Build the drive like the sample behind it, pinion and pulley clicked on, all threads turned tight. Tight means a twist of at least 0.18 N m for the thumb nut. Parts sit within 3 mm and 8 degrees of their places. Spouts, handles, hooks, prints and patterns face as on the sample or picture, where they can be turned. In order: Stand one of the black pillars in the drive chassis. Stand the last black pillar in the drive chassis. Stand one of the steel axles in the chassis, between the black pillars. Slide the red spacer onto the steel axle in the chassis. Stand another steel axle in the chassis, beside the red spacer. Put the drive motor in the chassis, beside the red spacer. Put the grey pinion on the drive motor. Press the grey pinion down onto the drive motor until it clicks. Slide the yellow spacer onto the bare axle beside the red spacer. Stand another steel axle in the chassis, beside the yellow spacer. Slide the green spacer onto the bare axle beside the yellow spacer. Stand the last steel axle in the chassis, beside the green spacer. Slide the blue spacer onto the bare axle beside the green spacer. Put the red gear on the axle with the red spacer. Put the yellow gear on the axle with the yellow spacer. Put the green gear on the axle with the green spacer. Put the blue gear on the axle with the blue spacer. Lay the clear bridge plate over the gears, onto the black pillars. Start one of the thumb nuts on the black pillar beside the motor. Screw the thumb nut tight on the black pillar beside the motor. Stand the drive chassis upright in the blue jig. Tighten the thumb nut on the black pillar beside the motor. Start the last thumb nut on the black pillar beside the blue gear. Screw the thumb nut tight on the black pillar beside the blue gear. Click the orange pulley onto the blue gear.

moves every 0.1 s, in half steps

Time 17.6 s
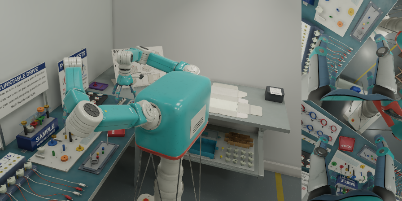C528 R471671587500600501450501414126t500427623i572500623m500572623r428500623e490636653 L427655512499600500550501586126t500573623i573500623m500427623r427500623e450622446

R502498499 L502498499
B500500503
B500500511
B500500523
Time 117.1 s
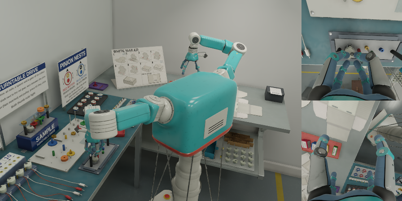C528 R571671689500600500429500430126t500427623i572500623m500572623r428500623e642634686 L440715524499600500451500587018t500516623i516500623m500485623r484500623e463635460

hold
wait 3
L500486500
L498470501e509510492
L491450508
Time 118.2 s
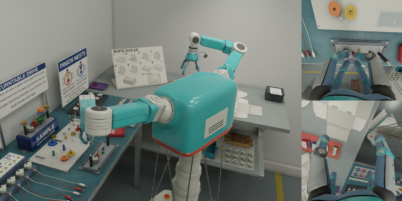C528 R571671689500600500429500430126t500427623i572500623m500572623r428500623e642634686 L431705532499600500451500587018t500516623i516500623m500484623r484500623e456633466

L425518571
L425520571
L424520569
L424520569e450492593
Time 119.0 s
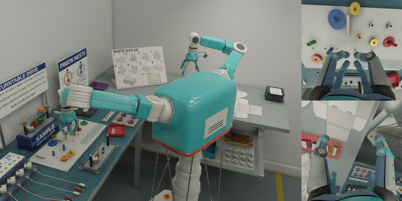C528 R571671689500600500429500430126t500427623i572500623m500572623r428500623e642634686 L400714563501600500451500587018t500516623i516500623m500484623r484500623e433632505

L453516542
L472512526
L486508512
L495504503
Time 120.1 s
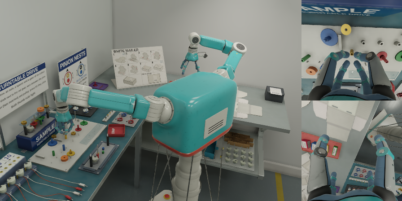C528 R571671689500600500429500430126t500427623i572500623m500572623r428500623e642634686 L393718570500600501451499587018t500516623i516500623m500484623r484500623e430636514

L500514500
L502522499
L502526499t500496500i495500500m500504500r504500500
L502524499t500495500m500505500r505500500
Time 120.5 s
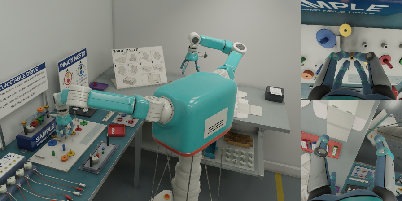C528 R571671689500600500429500430126t500427623i572500623m500572623r428500623e642634686 L393724570500600501450500587015t500514623i515500624m500485623r485500623e429638515

L500514500t500495500i494500500
L502506499t500499499i497500499m500502499r502500499
Lt500495497i491500496m500508496r508500496
Lt500490495i485500491m500515492r514500492
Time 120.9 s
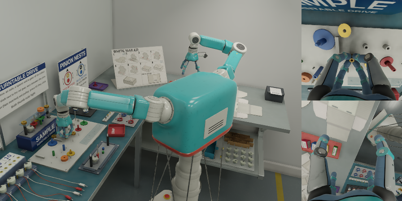C528 R571671689500600500429500430126t500427623i572500623m500572623r428500623e642634686 L393725570500600501450500587008t500511622i510500623m500489622r489500622e429639516

Lt500487493i481500488m500519489r519500489
hold
Lr517500490
L499494498m500517490
L502484499
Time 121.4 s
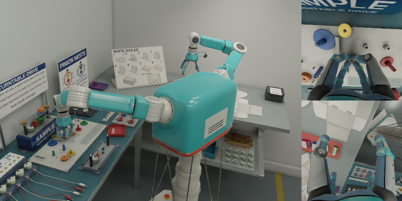C528 R571671689500600500429500430126t500427623i572500623m500572623r428500623e642634686 L393725570500600501450500587006t500510622i509500622m500491622r490500622e429639516

L507472495500498500500
L528464481500494500500
L551458465500490500500e517462447
L574460452500486500500e524462430
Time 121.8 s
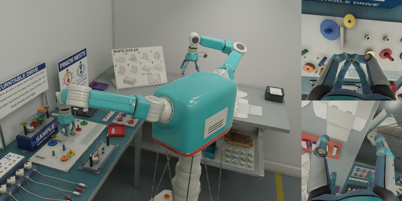C528 R571671689500600500429500430126t500427623i572500623m500572623r428500623e642634686 L398719566500600501447500585006t500510622i509500622m500491622r490500622e431634509

L583464445500482500500e530470421
L587470443499482498500e534480418
L585470444499480498500
L587470443499480498500
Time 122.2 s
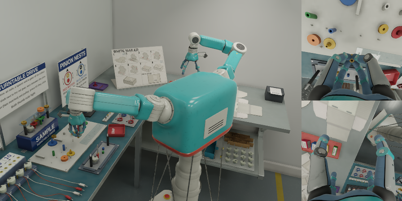C528 R571671689500600500429500430126t500427623i572500623m500572623r428500623e642634686 L416712554500600500436500577006t500510622i509500622m500491622r490500622e438629491

L587470443500482500500
L583470445500482500500
L580472447499484498500
L569476455501488497500
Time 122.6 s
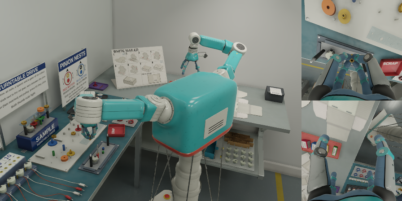C528 R571671689500600500429500430126t500427623i572500623m500572623r428500623e642634686 L433706542499600500426499568006t500510622i509500622m500491622r490500622e449631474

L555484464501490497500
L536494478
L518502488500498500500
L507502495
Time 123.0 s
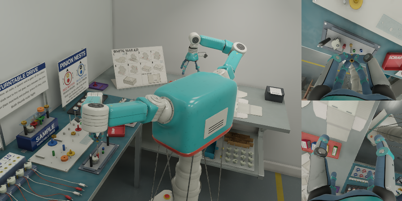C528 R571671689500600500429500430126t500427623i572500623m500572623r428500623e642634686 L442705537500600500423499564006t500510622i509500622m500491622r490500622e455633467

L503500498
L502498499499500498500
hold
hold
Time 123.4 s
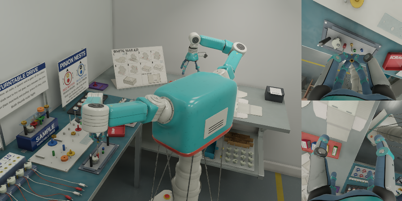C528 R571671689500600500429500430126t500427623i572500623m500572623r428500623e642634686 L442705536500600500423500564006t500510622i509500622m500491622r490500622e455633467

hold
hold
L499504498499500503500
L496512498499500506500
L496514498
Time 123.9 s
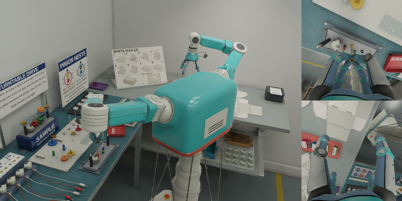C528 R571671689500600500429500430126t500427623i572500623m500572623r428500623e642634686 L441707536498600499423499564006t500510622i509500622m500491622r490500622e454633467

L499512498
L499514498
L499520498
L502534499t500488493i483500490
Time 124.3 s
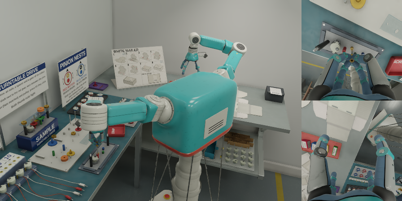C528 R571671689500600500429500430126t500427623i572500623m500572623r428500623e642634686 L441711536498600500423499564006t500510622i509500622m500491622r490500622e453633468

L502546499
L502544499
L502534499
L500522500
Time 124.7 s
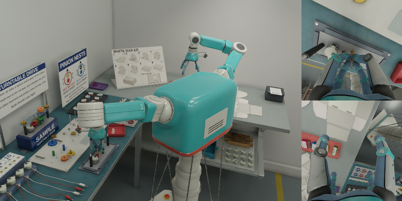C528 R571671689500600500429500430126t500427623i572500623m500572623r428500623e642634686 L441720536498600500423499564006t500510622i509500622m500490622r490500622e450633472

L499514498t500491495i487500492m500513492r513500493
Lt500497499i495500498m500505498r504500498
L502500499t500501500i501500500m500499500r499500500
Lt500502500i502500500m500498500r498500500
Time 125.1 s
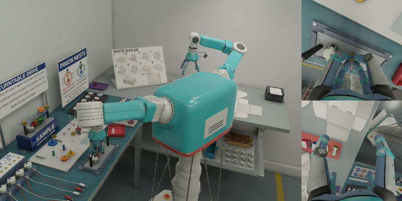C528 R571671689500600500429500430126t500427623i572500623m500572623r428500623e642634686 L441722536498600500423499564009t500511623i511500623m500489623r489500622e449633473

Lt500503500i503500500m500497500r497500500
Lt500504500i504500500m500496500r496500500
hold
Lt500503500i504500500m500496500
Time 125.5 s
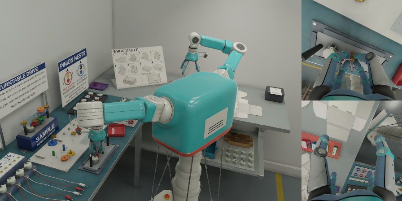C528 R571671689500600500429500430126t500427623i572500623m500572623r428500623e642634686 L441722536498600500423499564016t500515623i514500623m500486622r485500622e449633473

Lt500502500i503500500r498500500
Lt500502500i503500500
Lm500498501r498500501
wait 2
L500484500
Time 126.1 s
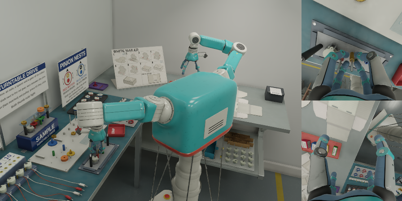C528 R571671689500600500429500430126t500427623i572500623m500572623r428500623e642634686 L441722536498600500423499564021t500517623i517500623m500482623r483500623e449633473

L500468500t500497500i497500500m500504500r504500500
L500442500t500498499i497500498m500504498r504500498
L496424505t500494497i490500496m500511495r511500495
L479428529t500500501i499500500m500502499r502500499
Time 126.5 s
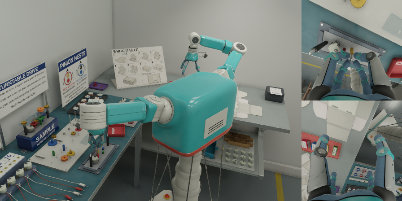C528 R571671689500600500429500430126t500427623i572500623m500572623r428500623e642634686 L441711536498600500423499564014t500514622i514500621m500487622r487500622e453633469

L456448557t500496499i494500498m500507497r507500497
L443472576t500493497i490500495m500511495r511500495e446474576
L437490585t500501500i501500501m500498501r498500501
L435496586t500498499i496500499m500503499r503500499
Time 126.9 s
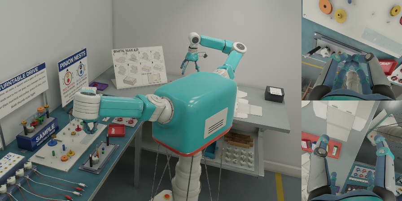C528 R571671689500600500429500430126t500427623i572500623m500572623r428500623e642634686 L430704551498600499423499564004t500510620i508500619m500492620r493500619e443628483

L437500585500498500500t500503502i504500502m500497502r496500502
L434500584t500497499i496500498m500505498r505500498e464490595
L435500586t500492496i489500494m500511494r511500494e469494596
L435498586t500503502i504500503m500495503r495500503e475502595
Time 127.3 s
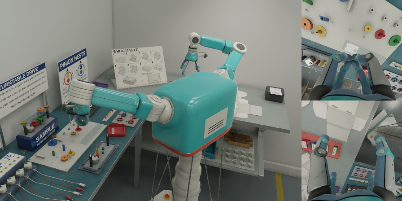C528 R571671689500600500429500430126t500427623i572500623m500572623r428500623e642634686 L416704570499600499423500563003t500509620i507500620m500493620r493500620e435626504

L437498585502500499500m500494503e480510594
L434498584t500505503
L435498586
L437498585
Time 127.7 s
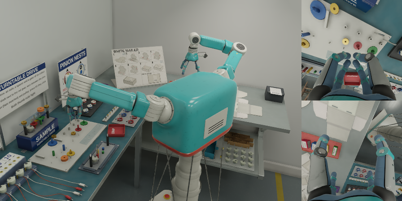C528 R571671689500600500429500430126t500427623i572500623m500572623r428500623e642634686 L403705589501600500423501563013t500514623i513500623m500487623r487500623e431630526

L440498578i501500500
L449500567
L459502553
L474504533
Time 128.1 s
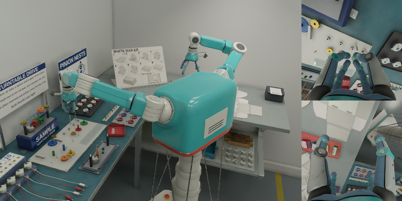C528 R571671689500600500429500430126t500427623i572500623m500572623r428500623e642634686 L392706604501600500423501563014t500514623i513500623m500487623r487500623e432638545

L486504515
L493502505
hold
L500498500
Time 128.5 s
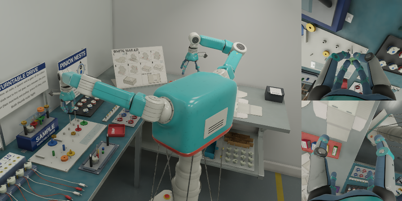C528 R571671689500600500429500430126t500427623i572500623m500572623r428500623e642634686 L390707606501600500423500563014t500514623i513500623m500487623r487500623e433641549

hold
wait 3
L502506499
L502518499
L503528501
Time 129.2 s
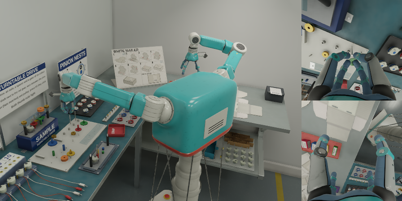C528 R571671689500600500429500430126t500427623i572500623m500572623r428500623e642634686 L390709606501600500423500563014t500514623i513500623m500487623r487500623e433642549

L502532499t500495500i496500500m500504500r504500500
L502526499t500494500i495500500r505500500
L502518499t500494500i495500500m500505500r505500500
Lt500494500i494500500m500505500r506500500
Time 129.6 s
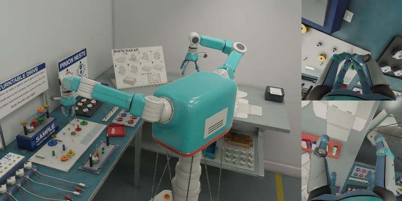C528 R571671689500600500429500430126t500427623i572500623m500572623r428500623e642634686 L390715607501600500422500563005t500509624i510500623m500490623r490500623e433645550

Lt500494500i494500500m500505500r506500500
Lt500498500i494500500r506500500
L501498497t500496497i494500496m500506496r506500496
Lt500492494i488500492m500512492r512500492
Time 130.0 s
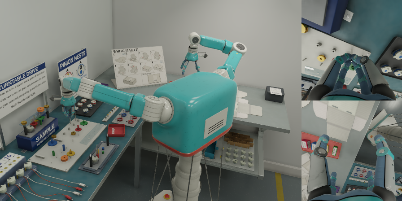C528 R571671689500600500429500430126t500427623i572500623m500572623r428500623e642634686 L390715607500600500422500563002t500507624i507500625m500492624r493500625e432645550

Lt500487491i483500487m500517488r517500487
L500496500
L500484500t500489493i484500489m500516490
L503472498i484500490r516500490
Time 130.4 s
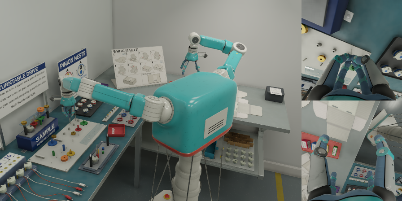C528 R571671689500600500429500430126t500427623i572500623m500572623r428500623e642634686 L390715607501600500423500563000t500505623i506500623m500493623r494500623e433645550

L511456488501496502500
L523448474500494500500
L542460452502490499500e492444428
L558480433502486499500e494444410
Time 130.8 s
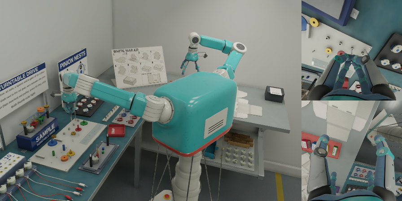C528 R571671689500600500429500430126t500427623i572500623m500572623r428500623e642634686 L395706601500600501420500560000t500505623i506500623m500493623r494500623e431636540

L568494422500484500500
L570500422499486498500
L572502424499486498500
L570500422499484498500
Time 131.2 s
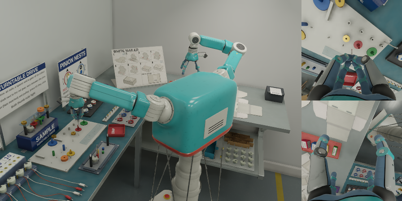C528 R571671689500600500429500430126t500427623i572500623m500572623r428500623e642634686 L409706585500600500414499550000t500505623i506500623m500493623r494500623e432627520

L570500422499482498500
L570502422499482498500
L570502422500482500500
L570500422500484500500e528494417
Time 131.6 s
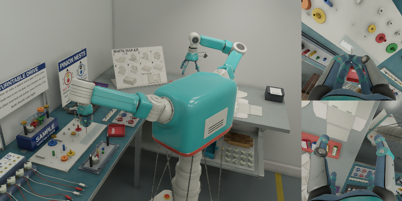C528 R571671689500600500429500430126t500427623i572500623m500572623r428500623e642634686 L423707568499600500408499538000t500505623i506500623m500493623r494500623e436626501

L569500424499484498500
L567500425499484498500
L565502426499486498500
L563502430500488500500
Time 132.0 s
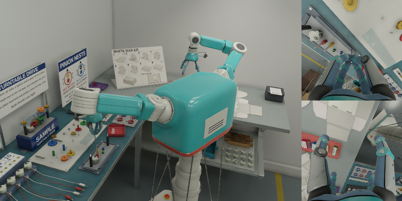C528 R571671689500600500429500430126t500427623i572500623m500572623r428500623e642634686 L437707552499600500404499527000t500505623i506500623m500493623r494500623e443628484

L554502441500490500500
L541504454499492498500
L524506471
L513508486499498498500
